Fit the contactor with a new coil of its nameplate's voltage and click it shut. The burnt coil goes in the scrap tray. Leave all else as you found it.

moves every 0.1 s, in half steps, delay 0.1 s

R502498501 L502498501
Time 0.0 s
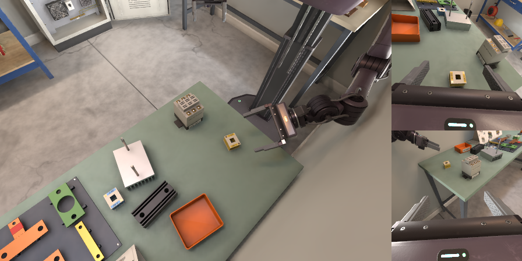C561 R518622451503541409400500496110e505521507 L548640331413548488478483596110e662622391

B500499501
B500496504
B500492508
B499488512
R500500502 L500498502 B499484515
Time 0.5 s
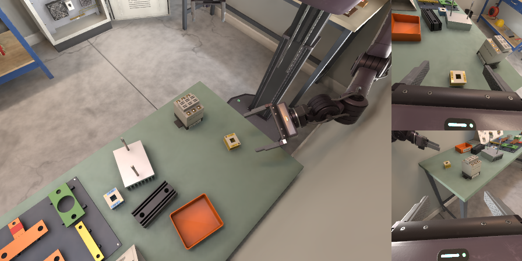C561 R516622451505541409400500495110e503521507 L549640331413548487476483596110e661622392

B499479519
B499476523
B499473526
B499469529
B499465533
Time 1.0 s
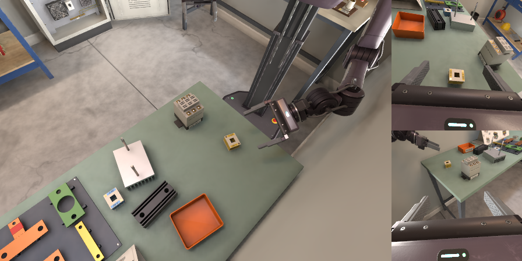C561 R506622450514541410401500485110e487521504 L550640334415548479467483593110e656622406

B500462536
B500459539
B499456542
B499453545
B499451547
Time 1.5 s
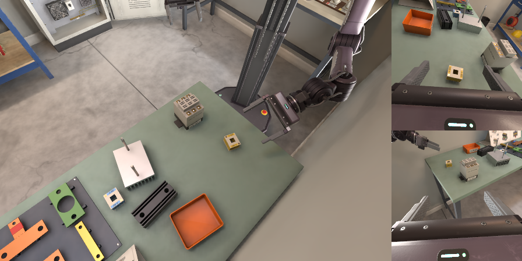C561 R492622447526541413404500472110e469521499 L552640337419548467454483587110e648622421

B500448550
B500446551
B500444553
L500500500 B499443555
B500441557
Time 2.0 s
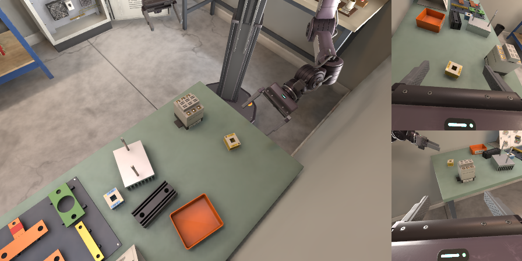C561 R474622438543541419412500453110e441521485 L554640343427548452438483577110e632622444

B500440558
B500439559
B500438559
B500437559
B500437560
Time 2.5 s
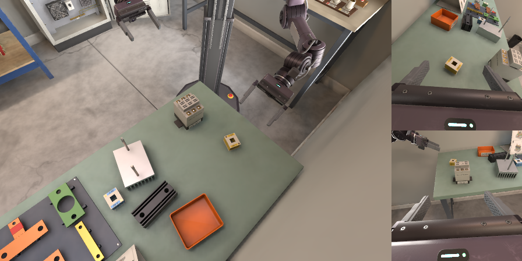C561 R453622423561541433426500433110e407521457 L554640351441548435421483559110e602622469

B500437560
B500437560
B500438560
B500439559
B500440558
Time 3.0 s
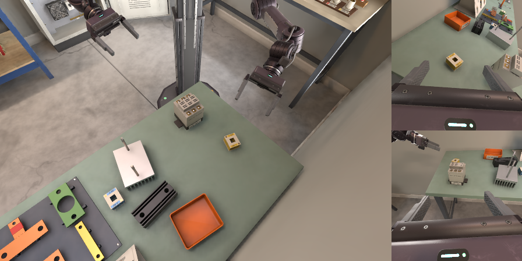C561 R438622405575541449444500417110e386521428 L553640358458548423409483539110e572622484

B500441557
B500442555
B499444553
B499446552
B499448550
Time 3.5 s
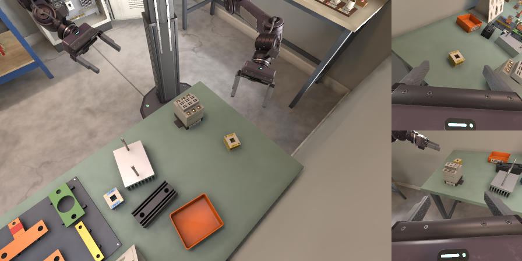C561 R429622387584541464461500408110e374521403 L551640363473548417404483521110e549622491

B500451547
B500454544
B499456542
B499459539
B499462536
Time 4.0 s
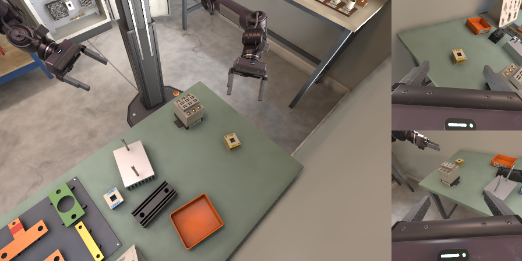C561 R424622370589541479477500403110e367521375 L548640367488548413402483504110e523622493

B499465533
B499469530
B499473526
B499476523
B499480520
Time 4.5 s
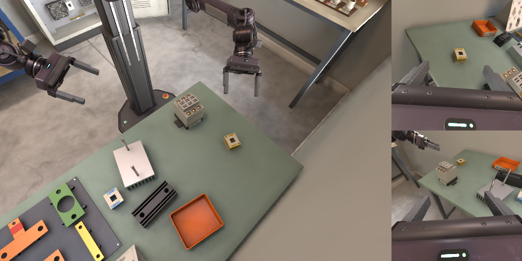C561 R422622357591541491490500401110e365521353 L546640370499548412402483491110e503622491

B499484516
B500488511
B500491508
hold
hold
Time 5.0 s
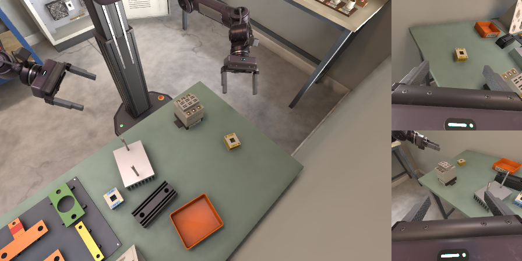C561 R422622353591541494494500400110e365521346 L545640371503548412402483487110e497622490

hold
hold
hold
hold
B501499499
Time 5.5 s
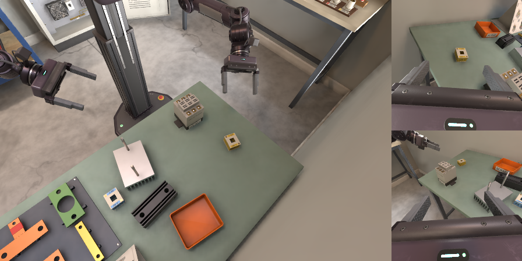C561 R422622353591541494493500400110e365521346 L545640371503548412402483487110e497622490

B507493491
B516482478
B526472464
B531466457
B531465457
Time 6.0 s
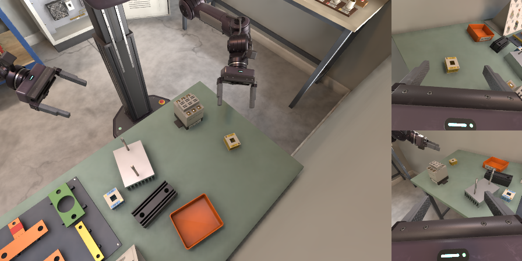C561 R413622343590541487485500401110e358521341 L538640351496548412402483495110e498621476

B526471465
B516483478
hold
hold
hold
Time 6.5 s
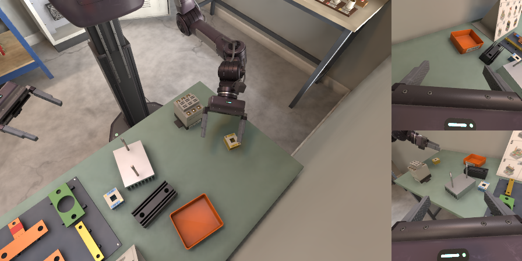C561 R401622328589541479477500403110e344520331 L525640325488548413402483504110e498622451

hold
hold
hold
hold
hold
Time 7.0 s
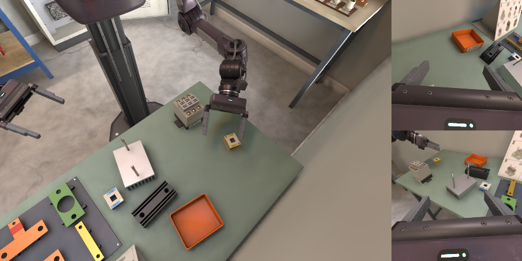C561 R401622328589541479477500403110e344521332 L526640325488548413402483504110e499622452

hold
hold
R513512503504502501492 L512500507500502500460
R530530503509506502500 L525502510501506498460
R547546509511510503500 L542504519501508498460
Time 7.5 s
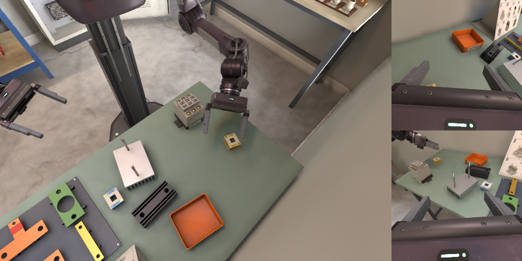C561 R405625330588542478475503403110e343523332 L529641327487549414402484506110e501621452

R562558516510510506500 L550504529501510498500
R569564522501504514500 L556506536503514495500e547480497
R574562525495496522500 L559508539503516495460
R578552534502490524500 L558510543502520493460
R581540544514488523500 L553510549504522493460
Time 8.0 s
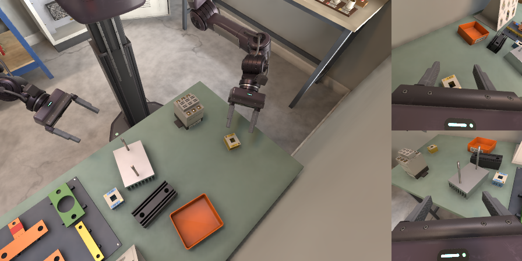C561 R424642335581554479473502404102e332540335 L544643336477551417403488519053e515615452

R578526551523488519500 L546510553504522493460e568454516
R571512555529492518500 L534510554504524493461e568448525
R565502556531494517500 L522512554504524493500e559452521
R563494557531494517500e491636547 L511512553504524493500e545458516
R565486554528498522500e528652532 L501512553504524493500e537460516
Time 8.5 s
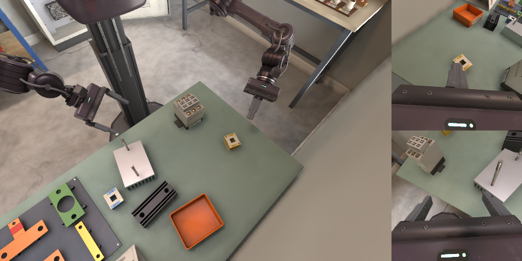C561 R443646347573568498478521405102e325559344 L552646349465556425408493538000e528605457

R566480552525500527500 L496512550504524493500e530462515
R564474544517502527500 L489512548504524493500e524468515
R565466529507508529500 L483512547504522493500e521472518
R560466518502512524500 L479510542504520493500e516476517
R550470510498512517500 L478508534503516495500e512480516
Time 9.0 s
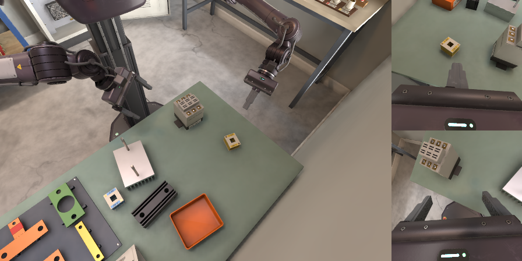C561 R462638358556583506467529410102e347598345 L550650363454562437418497557000e536595463

R539476507497512511500e614496445 L474504529503512495500e510484514
R536478506494512510500e598448422 L474504527503512495500e508486515
R534480506496512509500e600418414 L471504526501512496500e509484510
R542482512496516509500e613402423 L465504525501512498500e508482515
R548486519496518509500e628394444 L459506526503514497500e506482515
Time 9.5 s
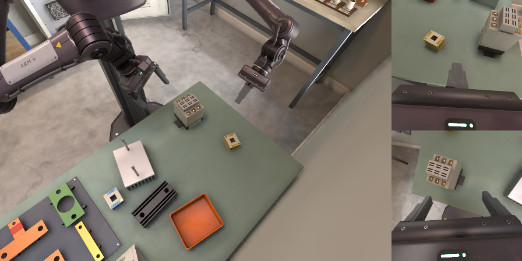C561 R474632360547588497454522414102e379593327 L543652370449565444426499567000e538590469

R551490523495520512500e634392467 L456506529503514495500e507480519
R551504533495524514500e646396497 L448506531503514495500e501486522
R553516539493528514500e650402525 L436506532503514495500
R547528532491530515500e636424549 L437506528501514496500
R538534522488532511500e614446563 L442504523501512496500
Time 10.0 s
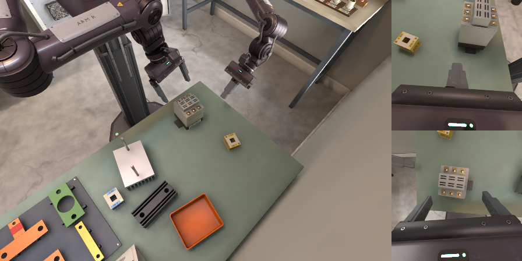C561 R490634368533593482434510426102e418565322 L530654378445569453435500576000e539586476

R531532511487528507500e587466559 L452502516501508498500
R523524503491522504500e559478549 L466500511501506498500
R512514499494512501500 L479500505
hold
hold
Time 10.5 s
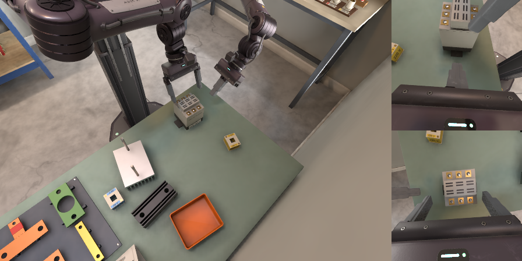C561 R497641369523592468420499440102e439556335 L521655381443571457440500580000e538585479

hold
hold
hold
R497498503 L496496501
R494496501
hold
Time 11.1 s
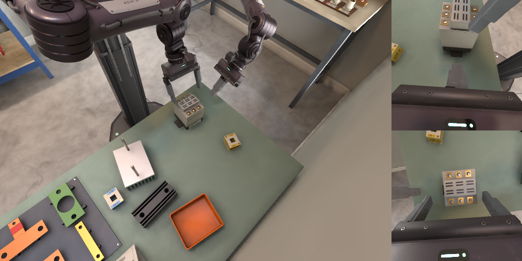C561 R497641370523592469420500440102e439556335 L520655381443570457440500580000e538585479

hold
hold
R497510495e502486501 L484508492
R497520488e502480500 L469520481500498500500
R502530483500498500500e503482503 L457534469
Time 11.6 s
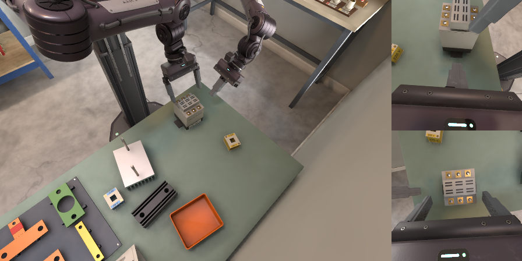C561 R496642369523592468420500440102e440554335 L519656380443570457440500580000e538586479

R506540482e507486504 L453544466
R508544484 L460540473
R507540486 L473530482
R505534488 L485524491
R504528491500500500468 L491522498
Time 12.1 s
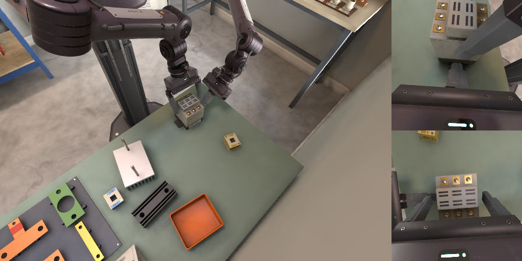C561 R499654364523592469421499439102e440555337 L509666373443570457439500580000e534595472

R503520495 L494520499
R501514496 L496518501
L496516501
R499502496
hold
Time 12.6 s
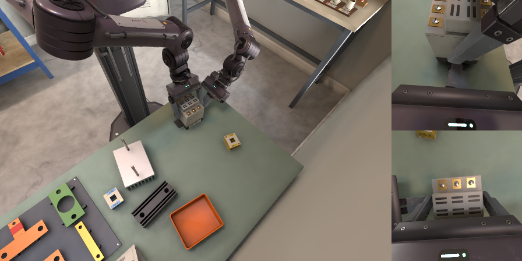C561 R500658363523592469421499439091e441557337 L509669372443570456439501580000e533596471

hold
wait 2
R502492501
R502484501
R502478501
R500476500 L494516501
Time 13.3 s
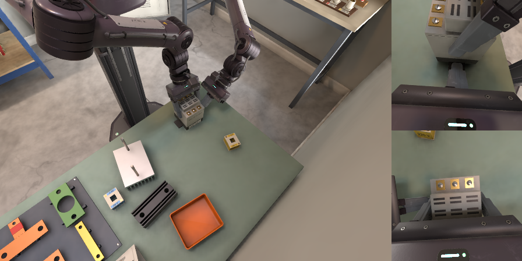C561 R500656363523592468421499439080e441556337 L509669372443570456439500580000e533596471

R498470499
R498456499
R498446499
R498442500e502452501
R498450500e504442507
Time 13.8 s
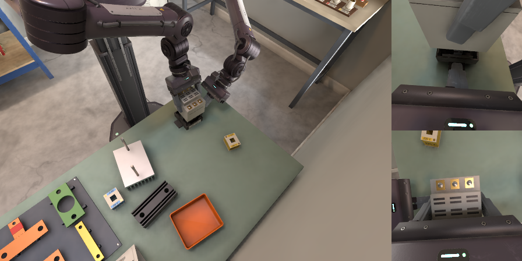C561 R500647363523592469421500439080e439551335 L509669372443569456439500580000e533596471

R498464500e499462502
R498480499e500486502
hold
hold
hold
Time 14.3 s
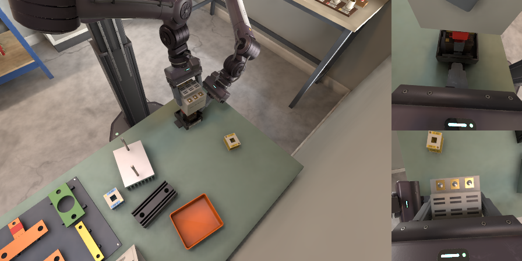C561 R500639363523592469421499439080e440542336 L509669372443569456439500580000e533596471

hold
hold
hold
R497500497
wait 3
R500490492500498498500 L504498507
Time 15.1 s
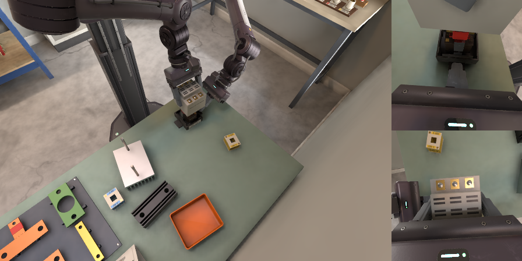C561 R500639362523592469421499439080e439542336 L509669372443570456439500580000e533596471

R500480484500496498500 L512478514503498497540
R499476478500494500500 L514448513503490497540
R498476476500490500500 L507430513504482499540
R500476465500488500500 L495430505506474499540
R499480453500486500500 L486436495510468498540
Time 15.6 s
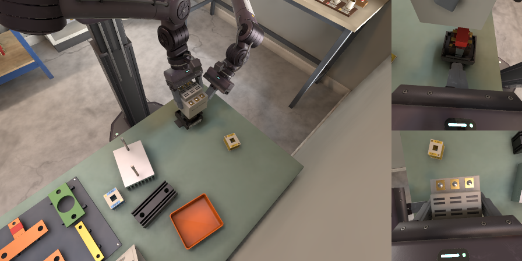C561 R501634355526592471425500433080e434538331 L511656375450572452430498571012e536589480

R501490444500484500500 L485448489510466500540
R502502442500484500500 L485458489510464500540
R502510442500484500500 L485468491510464500540
R503516446500484500500 L484474494510466500531
R502524450498484500500 L484478494510466500500
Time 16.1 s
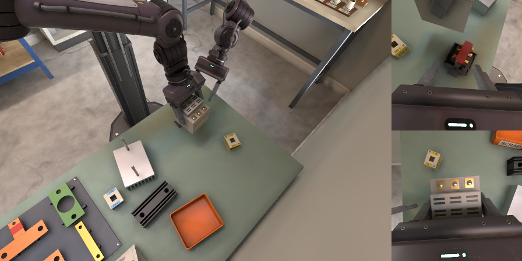C561 R502634341529592474435499424080e425537325 L508646372466577446412493546076e536586484

R501532452498486499500e485512489 L484480494510464498500
R500538457500486498500e487514491 L484484494510464498500
R500540459500488500500 L484486494510464500500
R499542463500490500500 L486486493510464500500
R499542469500490500500 L484488496510466498500
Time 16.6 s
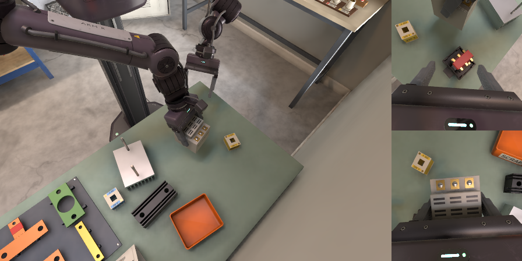C561 R503646327532592478447498415080e420543321 L504641370488583446401491509086e534591479

R499536478500492498500 L484492496510466498500
R498528482500496498500 L483496496510464500500
R499522486500496500500 L483498496512464499500e508518422
R498518490 L483500496512466499500e519496411
R497510495 L486504495510468500500e534470411
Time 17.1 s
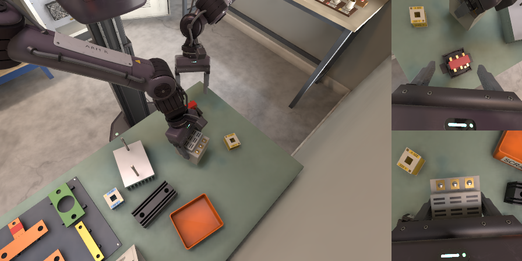C561 R504654322533592480451499413080e420547321 L501640369504588453403493479086e534597466

R498502500 L485506498508472500500e546440410
L485508499508474500500e547418404
L485514499508472500500e534408397
L485520499510468498500e518410389
L487522499510470498500e498430398
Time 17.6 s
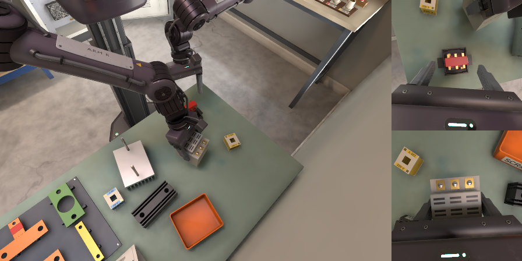C561 R504655322533592480451499413080e420547321 L497643368518591464414497450086e545575433

L488522501508474498500e489452420
L492516502504484501500e490472457
L497504503502494500500
hold
hold
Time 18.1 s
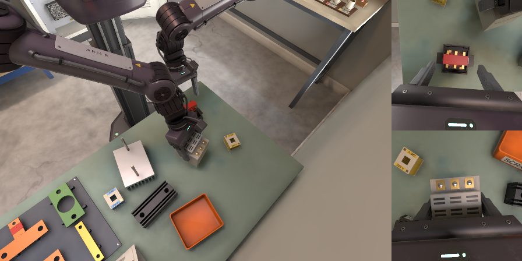C561 R504655322533592480451499413080e420547321 L496647367523593470421500439086e543568422

hold
hold
R496514501 L502512500e507492504
R496528501 L507524496e507484502
R498530500 L511528493e504484499
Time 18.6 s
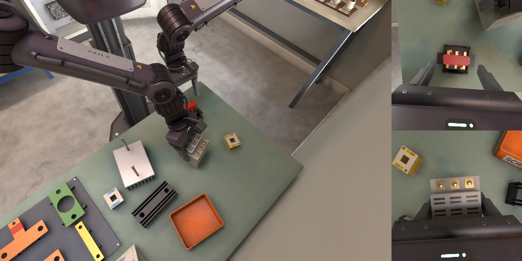C561 R503658322533592480451499413080e421550321 L497650367523593470421500439086e543567422

R499526502 L509530494e503486497
R497520503 L506532492e501496498
R498514500500500500522 L504528491500502500474
R498508500 L503522495
L501514498
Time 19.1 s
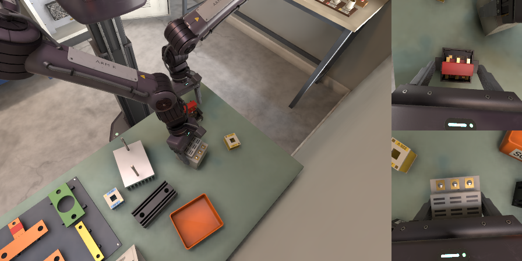C561 R504664322533592480451499413085e422553322 L500658364523593470420500440086e543566422

R497500503 L500506500
L498502500
hold
hold
hold
R498498500
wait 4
R499498502
hold
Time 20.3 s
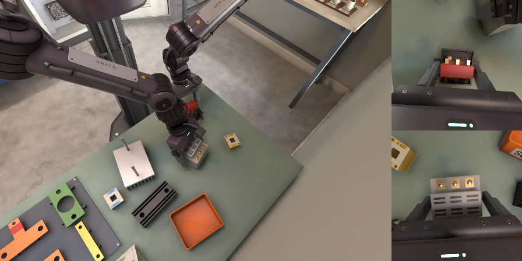C561 R503664322533592480451499413102e422553322 L500659364523593470420500440066e543567422

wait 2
R497484503 L498480500
R493470504 L499460502
R491462504 L499446502e505470497
R489458507 L502444501e506452492
R490450509 L528452505e517450519
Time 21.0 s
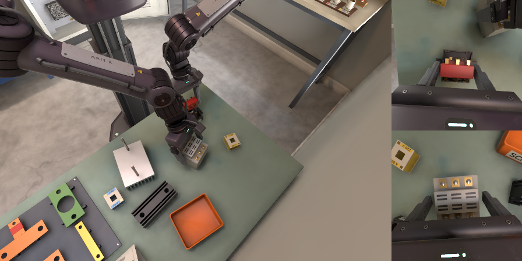C561 R503659323533592480451499413102e420550321 L500652364522593470420500440066e544563422

R488446511500500500460 L558468509e530464554
R492450525500504498500 L584480508
R492458541498510499500 L599488502
R492466551498512499500 L604496487
R491474556498514499500 L602502471
